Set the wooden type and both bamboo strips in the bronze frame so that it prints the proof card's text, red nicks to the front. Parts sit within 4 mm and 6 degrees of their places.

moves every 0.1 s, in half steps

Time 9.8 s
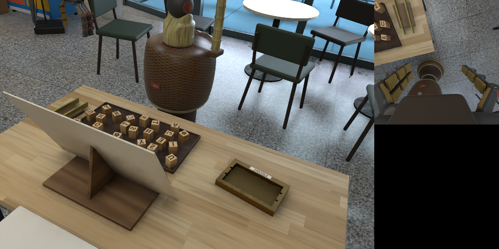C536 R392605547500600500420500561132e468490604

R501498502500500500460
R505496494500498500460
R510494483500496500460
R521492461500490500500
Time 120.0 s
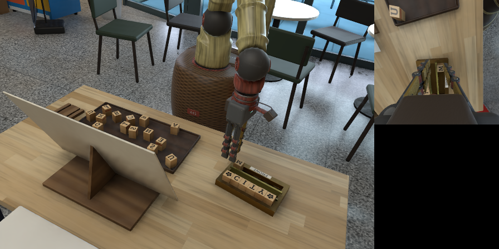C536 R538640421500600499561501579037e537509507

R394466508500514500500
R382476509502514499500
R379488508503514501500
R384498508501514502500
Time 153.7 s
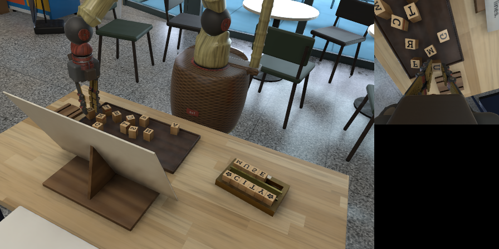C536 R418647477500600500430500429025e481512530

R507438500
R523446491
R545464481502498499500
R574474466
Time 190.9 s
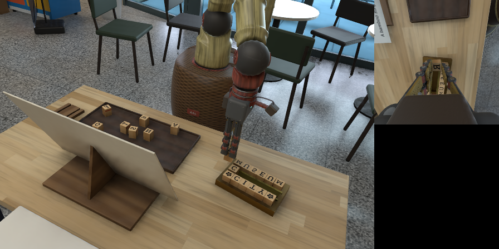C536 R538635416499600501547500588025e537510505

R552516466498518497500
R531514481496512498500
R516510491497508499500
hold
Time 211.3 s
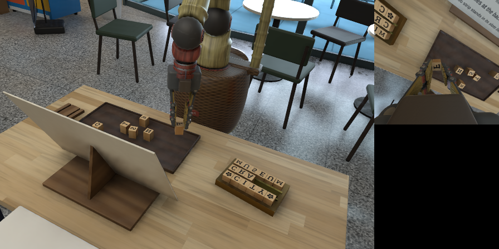C536 R502632440499600501401499487025e521500524

R611500428498454497500
R611500428498452497500
R610502426499452498500
R610504426499454498500
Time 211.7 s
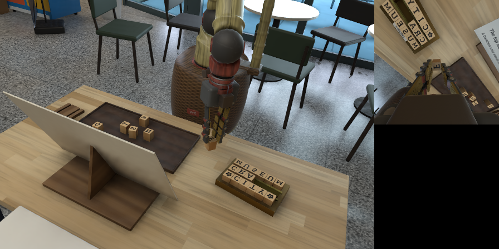C536 R527633423499600501412499453025e530505513

R610508426498454497500
R607510430498456497500
R596510436498460497500
R583510445499464498500
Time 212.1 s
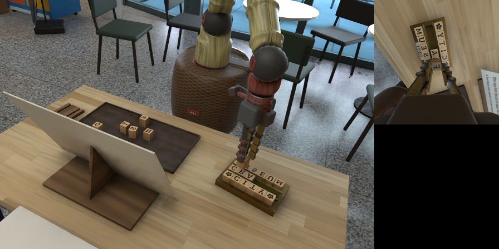C536 R549636408499600501430500428025e540513502

R565512457497472499500
R550512467496478498500
R531510481498486497500
R516508491499494498500
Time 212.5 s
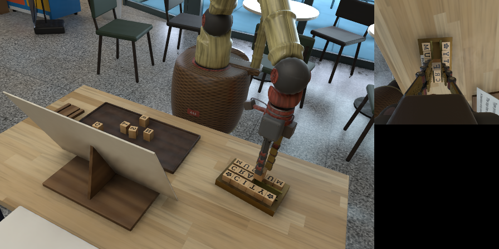C536 R559639402500600500441500419025e545519495

R505504497
hold
hold
hold
R499496503500498500500
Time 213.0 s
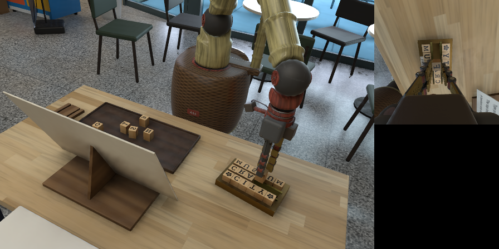C536 R559639402500600500441500419025e545520495

hold
hold
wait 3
R498496504
R496496505
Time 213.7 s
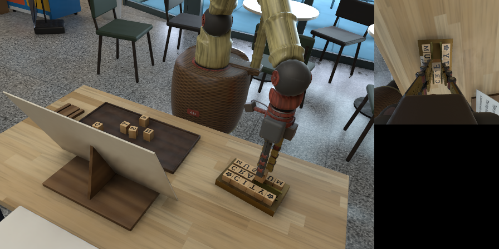C536 R559639402500600500442500419025e545520495

R496496505
hold
R498496504
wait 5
R498500501
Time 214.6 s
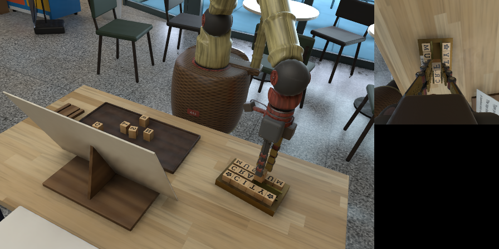C536 R559639402500600500442500419025e545519495

R498504501501502497500
R498512501
R498516504
R498518504
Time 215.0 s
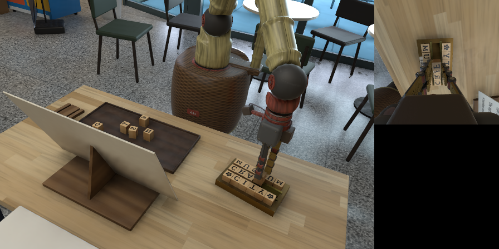C536 R558642402501600501441501419025e545521494

R498516504
R498514504
R498512504
R498510504
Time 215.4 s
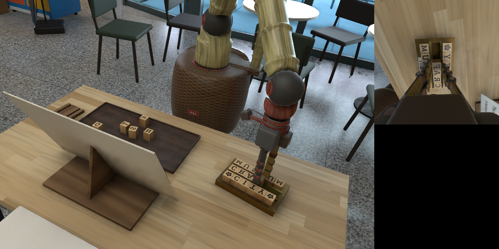C536 R558646402501600500441501419025e545522492

R498508504
R498504504
hold
R499496503
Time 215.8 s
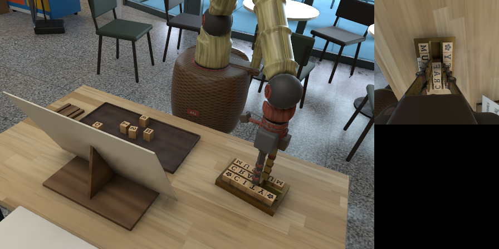C536 R558648402501600500441501419025e545523492

hold
hold
R499496503500500500510
R499496503500500500509
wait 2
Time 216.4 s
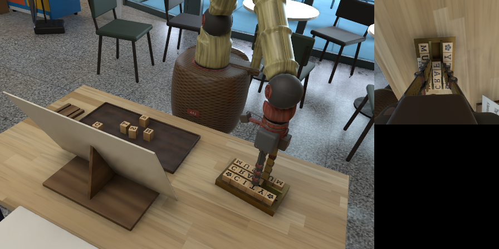C536 R558648402501600501441501419033e545523492

hold
hold
hold
hold
R498484504498500501503
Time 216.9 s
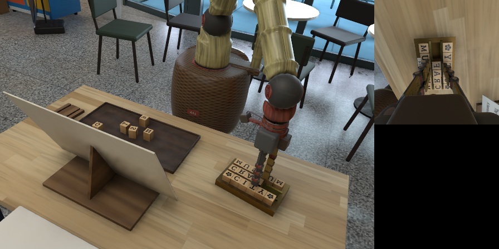C536 R558648402501600500441501419034e545523492

R493472505
R479466515
R454468529500498500500
R426470544
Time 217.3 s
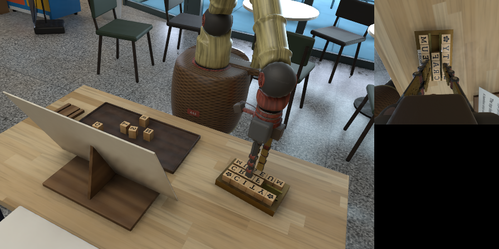C536 R551642406501600500442500418037e543518496

R407470555500498500500
R394474561500496500500
R389480568503496501500
R387484566501496502500
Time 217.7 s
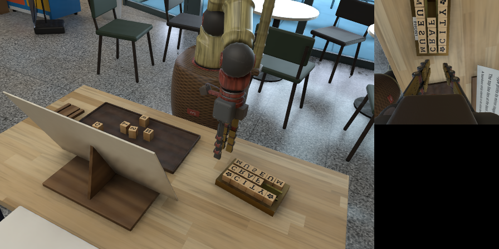C536 R528637419501600500444500417037e532510506

R387488566501496502500
R386490567501496502500
R386492567501496502500
R386496567501496502500
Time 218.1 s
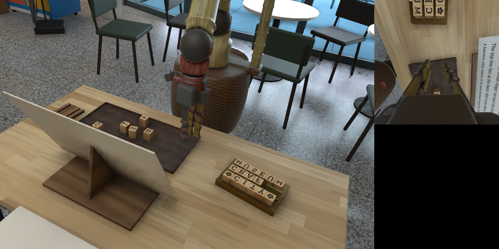C536 R504636433501600499447500415037e522504516

R386498567501496502500
R386500567501496502500
R386502567501496502500
R385506565501496502500
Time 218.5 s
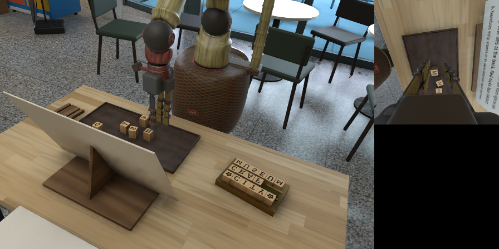C536 R482637445501600499449500414037e513502523

R388508563502496503500
R399510558
R412514552499498503500
R429516542499498503500
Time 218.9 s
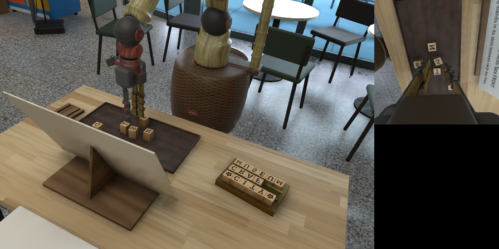C536 R458640459501600499451500413037e504503527

R447516532
R468514520501498502500
R484512511
R495506503
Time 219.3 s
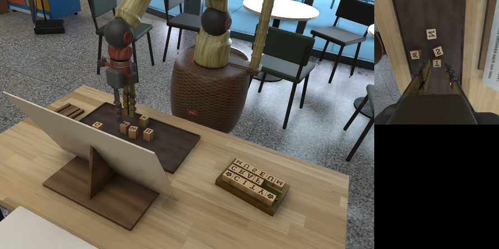C536 R452643462501600500452500412037e499505527

hold
hold
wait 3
R501498502
R503498501
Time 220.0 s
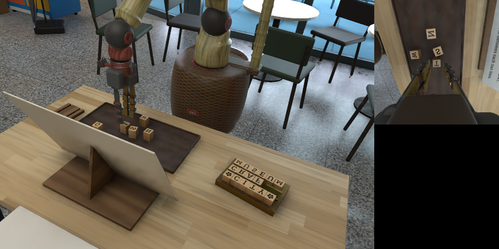C536 R452644462500600500452500412037e499505527

hold
hold
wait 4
R499506503
R498516501
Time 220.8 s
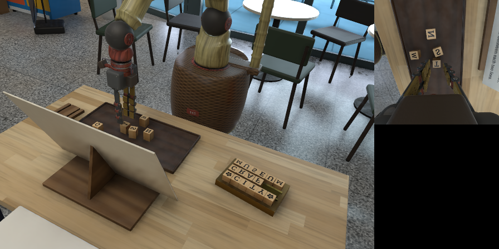C536 R452645462500600500452500412037e499505526

R498524501
R500526500500500500463
R501520502
R501508502
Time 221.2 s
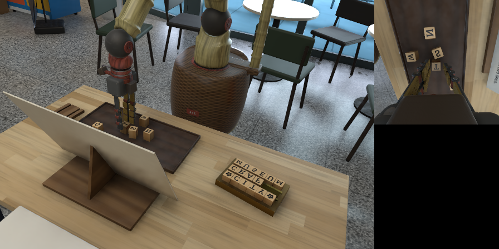C536 R452650462500600500452500412037e497508524

hold
hold
hold
R499498503
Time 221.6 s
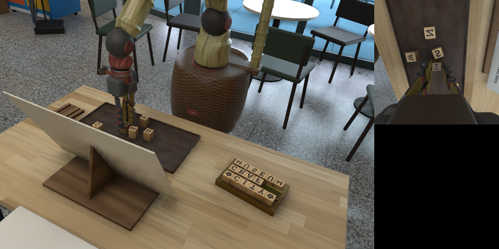C536 R452650462500600500452500412025e497508524

hold
hold
hold
R501484502
R501466502
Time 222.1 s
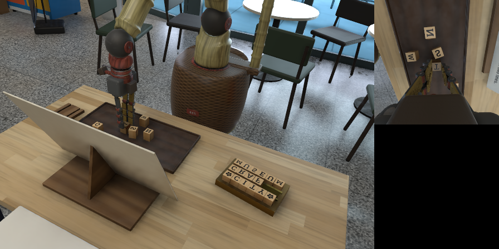C536 R452649462500600500452500412025e497508524

R501446502
R506438501500498500500
R522446490500492500500
R545462476500484500500
